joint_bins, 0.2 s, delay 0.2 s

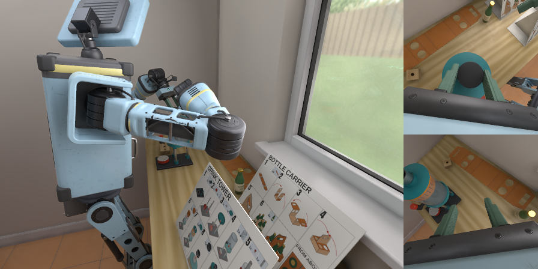R joints 83 48 -73 137 -121 74 49, 389 -93 326, 49 41 -77, 64 -77 -1, 54. L joints 53 43 -32 131 -104 91 2, 378 135 328, 26 -53 -81, -91 -42 -1, 47. Torso joints 516. Base. Camera -50 -870 641, 46 79 -40, 86 -51 -1

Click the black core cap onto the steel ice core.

128 128 128 128 128 128 128 124 126 128 127 128 125 126 127 86 128 128 128 128
